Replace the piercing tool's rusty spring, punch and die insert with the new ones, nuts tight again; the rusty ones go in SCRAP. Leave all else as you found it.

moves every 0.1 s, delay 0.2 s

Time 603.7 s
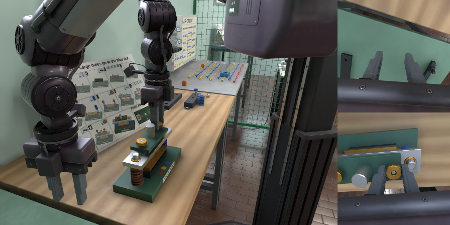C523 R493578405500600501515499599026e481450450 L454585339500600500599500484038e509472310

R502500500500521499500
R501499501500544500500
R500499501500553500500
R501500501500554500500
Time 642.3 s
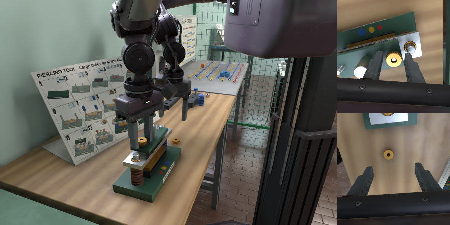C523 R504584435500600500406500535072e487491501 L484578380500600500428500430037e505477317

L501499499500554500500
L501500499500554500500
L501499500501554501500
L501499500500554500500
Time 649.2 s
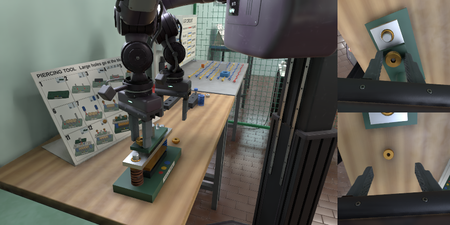C523 R504584435500600500406500535072e487492502 L484577380500600500437500578037e504466322

L501500500501554500500
L501499499500554501500
L501499499500554501500e500493506
L501499500500553500500e500498502
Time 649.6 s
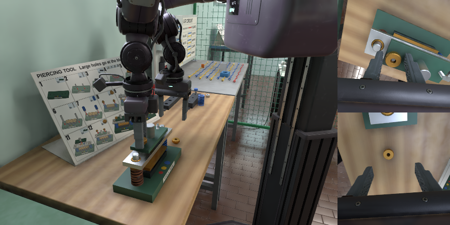C523 R504584435500600500406500535072e487491502 L484577380501600500516500599037e503459327

L501499499500553500500e500501500
L501500499500554500500
L501500499500554500500e500498501
L502499500500554500500e500503496
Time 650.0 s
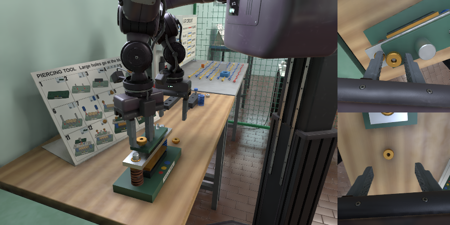C523 R504584435500600500406500535072e487492502 L484577380500600500589500546037e503456329

L502499500500554500500e500501498
L501500499500554500500e499502500
L501500499500554500500
L501500500500550500483
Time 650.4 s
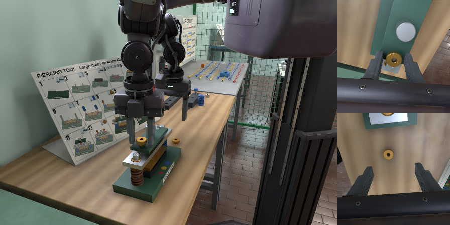C523 R504584435500600500406500535072e487492502 L484577380500600500594500465037e503457329

L501499500500531500500
L501499500500510500500
hold
hold
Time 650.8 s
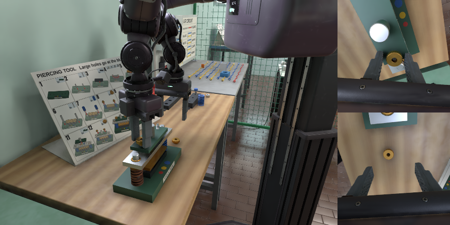C523 R504584435500600500406500535072e487492502 L484577380500600500567500426036e503454331

hold
hold
hold
L501499500500500500490
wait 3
L501498500500496500500
L501498500500477500500
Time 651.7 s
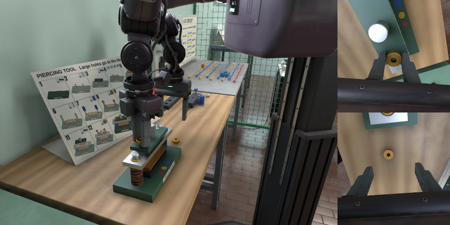C523 R504584435500600500406500535072e487492502 L484577380500600499567500426027e503454331

L501498500500457500500
L501498500501449500500
L501498500501447500500
L501498500500447500500
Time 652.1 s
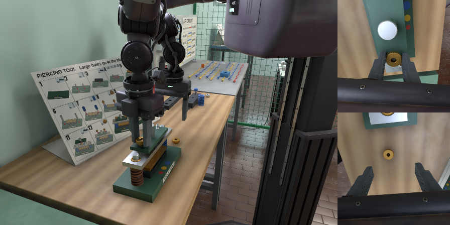C523 R504584435500600500406500535072e487492502 L484577380500600499588500453027e503457329

L501498500500447500500
L501498500500447500500
L501498500500447500500
L501498500500447500500e501512493
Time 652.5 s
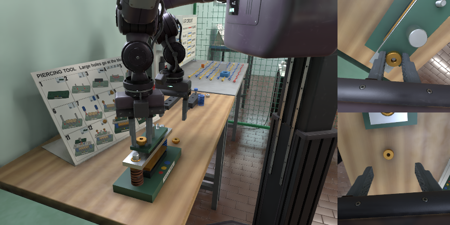C523 R504584435500600500406500535072e487492502 L484577380500600500595500532027e503464323

L501498500500447500500
L501498500500447500500
L501498500500447500500
L501498500500447500500e502513494
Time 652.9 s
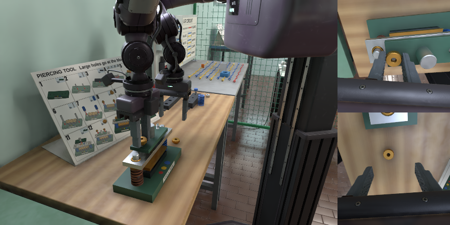C523 R504584435500600500406500535072e487492502 L484577380501600500542500591027e504470320

L501498500500447500500
L501499500500447501500
L500499500500447500500e501510497
L500499500500447500500
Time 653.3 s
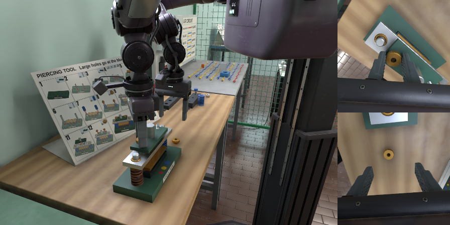C523 R504584435500600500406500535072e487492502 L484577380500600500463500593027e505477317

L501499500500448501500e500503499
L501499500500447501500e499499501
L501499500500447500500e500502500
L501499500500447500500e499499501
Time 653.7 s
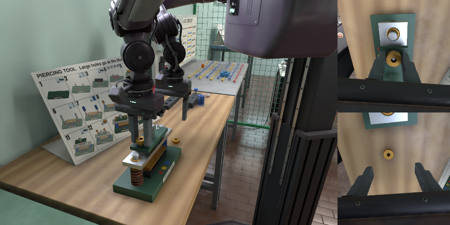C523 R504584435500600500406500535072e487492502 L484577380500600500407500537027e505480315

L501499499500447500500
Re500500499 L501499500500447500500e500500500
L501500499500447500500e499497501
L501500499500447500500
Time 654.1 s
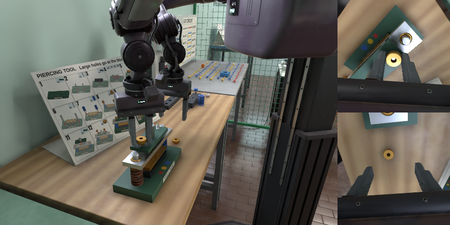C523 R504584435500600500406500535072e487492502 L484577380500600500415500448027e505480316

L501499500500451500500
L501496499500470500500e500500500
L501493500e499491501
Re499497498 Le500493501
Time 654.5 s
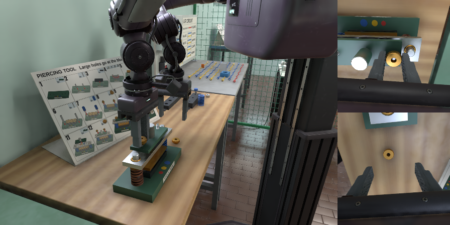C523 R504584435500600500406500535072e487492502 L484576380500600500472500404027e506482315

hold
L501499499
hold
hold
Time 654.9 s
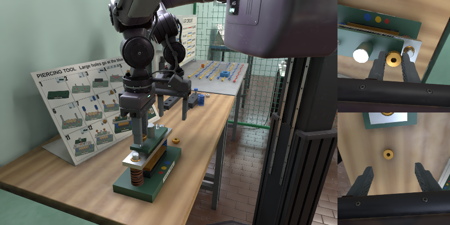C523 R504584435500600500406500535072e486491501 L484575380500600500476500403027e505480315

hold
L502490498
R500498497 L504482494e503483495
R497492487e489490484 L511490483e509481487
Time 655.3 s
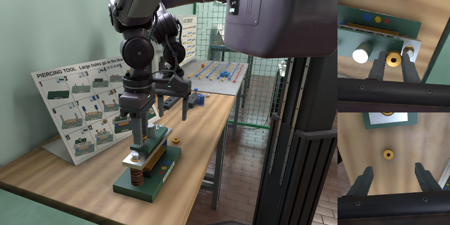C523 R504584435500600500406500535072e487491501 L484573380500600500475500403027e506479315

R493487475e480479469 L518503472e517491476
R488481464e476468457 L521516463
R485477457e480468453 L521523461
R485477455e487477455 L521530463e525519470
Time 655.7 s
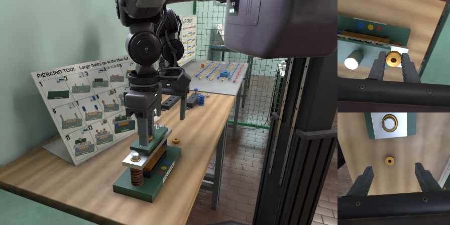C523 R501580427500600500406500535072e482486494 L489572371500600500475500403027e510474309

R485478456e491474458 L520532467
R484479457e495477459 L518536471
R485482458e498479461 L515538476
R487490464e501482464 L511536484
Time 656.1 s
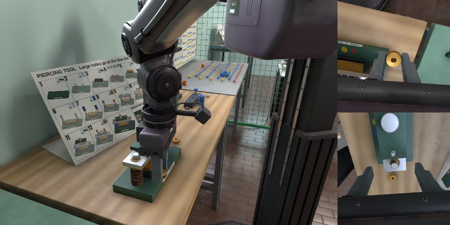C523 R494570407500600500406500535072e475474474 L498586355500600500475500403027e520481296

R489496472 L505529491
R495499486 L502516497
R500500497
hold
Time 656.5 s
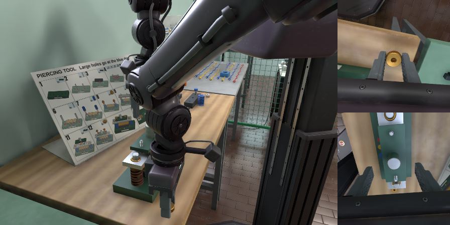C523 R489566392500600500406500535072e475466458 L501601348501600500475500403027e525488293

R501499502
hold
hold
R500500501
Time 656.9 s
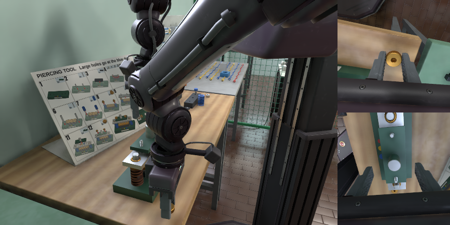C523 R489566392500600500406500535072e475467458 L501601349500600500475500403027e525489293

R500500502 L501499501
hold
hold
hold
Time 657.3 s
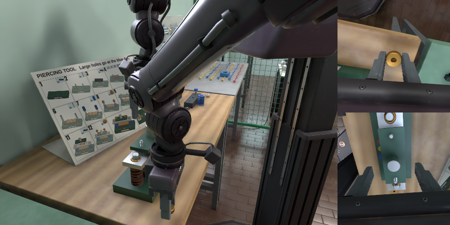C523 R488566392500600500406500535072e475467458 L501601349500600500475500403027e525488293

hold
R501511501 L501507501
R501522501 L500514501
R501526502 L500513501500499501500
R501525502 L501508501
